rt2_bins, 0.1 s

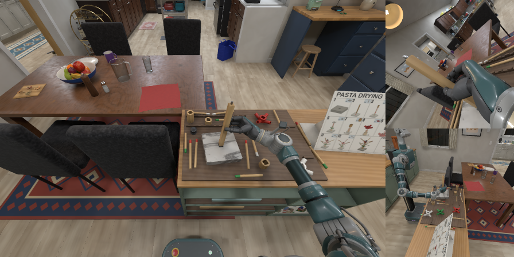R 546 -150 188, -11 99 1, 99 11 3, 15, tips 14 30 124, 21 60 126, 5 61 126, -12 60 122, -28 56 109. Base. Head 0 50. Camera 130 -5 668, 64 0 -77, 0 -100 0

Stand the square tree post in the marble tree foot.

0 128 128 125 128 128 128 254 128 128 128 128 128 128 128 128 128 128 128 128 128 128 128 128 128 128 128 128
